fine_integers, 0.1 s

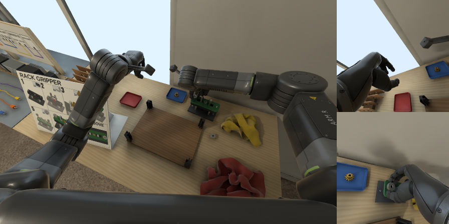R 534 -121 98, 0 1 -100, 69 -72 0, 24, tips 15 27 124, 24 67 126, 7 66 125, -10 40 64, -21 39 58. L 522 131 257, 35 -7 -93, -93 11 -36, 13, tips 15 -27 124, 15 -66 125, 6 -44 74, -10 -40 66, -21 -39 60. Base. Head 2 55. Camera 70 3 624, 56 2 -83, 4 -100 0
53373,-12057,9836,-29086,-11714,-49,2416,1527,2725,12431,2436,6681,12578,661,6600,12502,-950,3993,6430,-2135,3937,5805,52195,13067,25704,-19121,21616,-4232,1322,1460,-2671,12446,1498,-6608,12516,616,-4379,7416,-987,-4015,6588,-2126,-3888,5975,0,0,0,363,9611

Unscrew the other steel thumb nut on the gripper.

53380,-12031,9821,-31023,-5156,-3,1938,1443,2675,12429,2336,5981,12478,661,6100,12502,-952,4001,6622,-2122,3945,5997,52194,13063,25701,-19124,21623,-4236,1325,1463,-2676,12447,1464,-6663,12521,601,-4393,7329,-990,-4018,6592,-2101,-3889,5985,6,0,1,361,9608
